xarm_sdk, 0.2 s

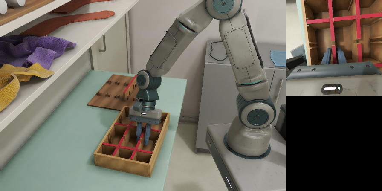R 439 -45 890, 15 33 -93, 92 -40 1, 19. Base. Camera 524 726 1561, -10 -84 -53, -99 12 -1
arm.set_servo_cartesian([439.2, -44.5, 890.0, 179.6, -21.3, 66.5])
arm.set_gripper_position(146)
base.move(0.0, 0.0, 0.0)

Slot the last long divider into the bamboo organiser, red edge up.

arm.set_servo_cartesian([440.4, -43.6, 890.0, 179.5, -21.0, 66.5])
arm.set_gripper_position(201)
